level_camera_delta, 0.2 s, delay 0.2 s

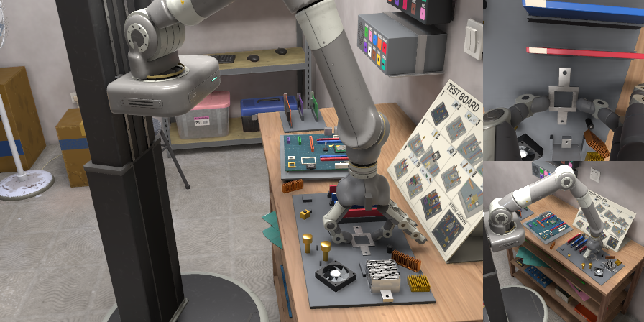R 230 704 947, 3 100 0, 100 -3 0, 42, tips 0 -34 158, 30 121 160, 0 31 160, -30 124 157. Base. Camera 717, -3 46 89, 100 7 0

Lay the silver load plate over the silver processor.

R500501500500500500485t500503499i500497502m500497499r500492506 B500500500
